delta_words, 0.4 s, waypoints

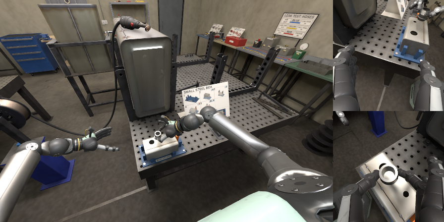R -46 560 433, -70 68 22, 25 -5 97, 31, tips 0 -25 145, 23 82 144, 0 24 146, -23 78 145. L -311 581 410, 72 47 51, 58 -1 -81, 126, tips 0 76 145, 23 -74 147, 0 -74 147, -23 -74 147. Base. Head -20 41. Camera 738, 0 66 75, 100 0 0

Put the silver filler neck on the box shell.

R left 41 down 34 near 5 tipnear 3 ccw 5 close 15t500510497i500500500m500485496r500500500 L left 1t500500500 B500500500
